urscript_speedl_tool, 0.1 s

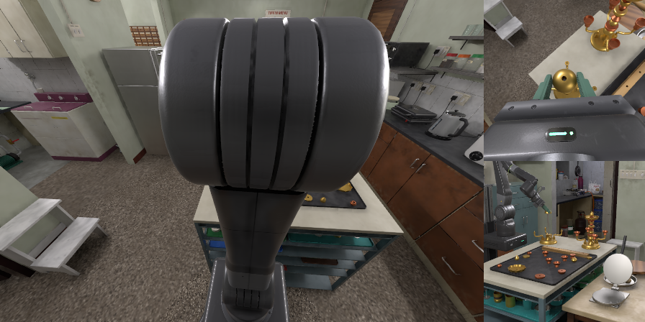R -23 443 496, -48 74 47, 70 0 72, 48. Base. Camera 679, 0 61 79, 100 0 0

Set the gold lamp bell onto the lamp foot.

speedl(in_tool([-0.107, 0.007, 0.113, 0.00, 0.00, 0.00]), a=5)
rq_move(166)
set_base([0.000, 0.000, 0.00])
